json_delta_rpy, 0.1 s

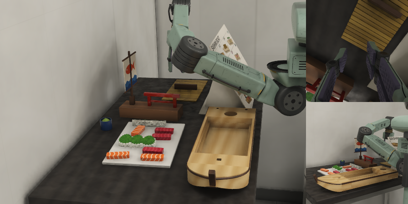R 648 -253 140, 12 -5 -99, -90 -44 -8, 36. Base. Camera 290 1527 652, 24 -91 -34, -97 -23 -5

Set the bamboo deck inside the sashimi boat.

{"arm": {"position": {"x": 1.1, "y": -18.1, "z": -8.2}, "rotation": {"roll": -1.0, "pitch": 0.2, "yaw": 9.0}}}
